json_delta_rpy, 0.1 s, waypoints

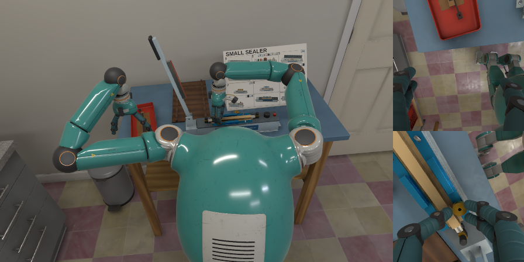R 359 66 96, -1 1 -100, -95 30 2, 17, tips 0 -18 145, 12 16 146, -12 17 146. L 184 404 173, 0 0 -100, 0 -100 0, 126, tips 0 75 145, 12 -74 147, -12 -74 147. Base. Camera -548 11 826, 74 13 -66, 11 -99 -8

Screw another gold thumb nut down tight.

{"right": {"position": {"x": 0.0, "y": 0.5, "z": -0.1}, "rotation": {"roll": 0.5, "pitch": -0.1, "yaw": 30.0}, "grip": 0.13, "thumb": {"thumb_x": 0.0, "thumb_y": 0.0, "thumb_z": -0.1}, "index": {"index_x": 0.0, "index_y": 0.1, "index_z": 0.0}, "middle": {"middle_x": 0.0, "middle_y": 0.1, "middle_z": 0.0}}, "left": {"position": {"x": -0.8, "y": 0.1, "z": 0.3}}, "base": {"forward": -0.1, "left": 0.1, "turn_left": 0.0}}
